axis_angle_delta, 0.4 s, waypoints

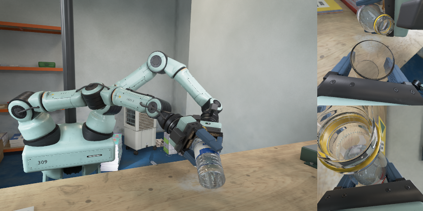R 552 330 87, 83 32 -45, 41 19 89, 65. L 431 395 51, 63 -58 -51, -67 -74 2, 81. Camera 999 -12 313, -91 39 -16, 39 92 3

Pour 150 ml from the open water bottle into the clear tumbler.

right position: 0.1 -0.1 0.5; rotation: -0.17 -0.56 -0.81 7.4; gripper: 5.8
left position: 0.0 0.0 0.0; rotation: -0.01 -0.16 0.99 0.4; gripper: 7.4
